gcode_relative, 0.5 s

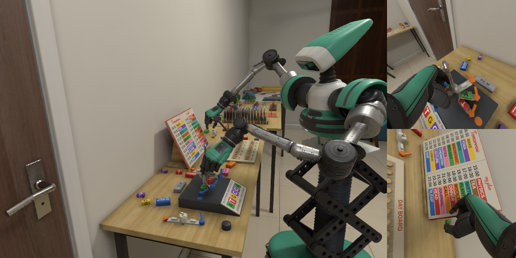R 463 -492 136, 11 -32 -94, 95 30 1, 16, tips 15 25 124, 16 69 125, 6 43 74, -10 40 66, -21 39 59. L 641 91 115, 24 -35 -91, -80 -60 1, 12, tips 16 -28 124, 15 -64 125, 7 -45 63, -10 -43 56, -22 -42 51. Base. Camera 854 969 519, -18 -95 -25, -98 20 -4

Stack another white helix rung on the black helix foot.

T1 G91 G1 X0.0 Y0.0 Z0.0 A0.0 B0.0 C0.0 S16.5
T2 G91 G1 X-1.2 Y1.9 Z5.1 A0.0 B0.0 C0.0 S21.2
T2 M100 (thumb) -0.3 9.3 0.7
T2 M100 (index) 0.0 -10.3 0.7
T2 M100 (middle) 0.0 0.5 3.0
T2 M100 (ring) 0.0 1.0 1.6
T2 M100 (little) -0.2 0.0 1.5
